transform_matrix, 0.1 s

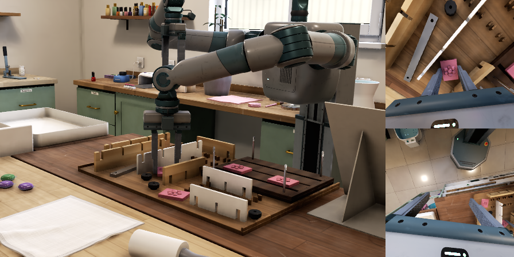R 468 -232 273, 0 0 -100, 0 100 0, 128. L 712 253 28, 0 0 -100, -94 35 0, 49. Base. Camera 1249 1432 425, -46 -87 -21, -89 46 3
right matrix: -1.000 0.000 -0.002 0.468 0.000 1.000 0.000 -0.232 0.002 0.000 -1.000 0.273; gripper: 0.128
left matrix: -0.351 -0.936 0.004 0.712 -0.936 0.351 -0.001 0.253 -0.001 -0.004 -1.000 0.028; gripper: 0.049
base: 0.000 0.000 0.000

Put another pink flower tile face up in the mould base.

right matrix: -1.000 0.000 -0.001 0.468 0.000 1.000 0.000 -0.232 0.001 0.000 -1.000 0.273
left matrix: -0.352 -0.936 0.004 0.710 -0.936 0.352 -0.001 0.252 0.000 -0.004 -1.000 0.065; gripper: 0.039
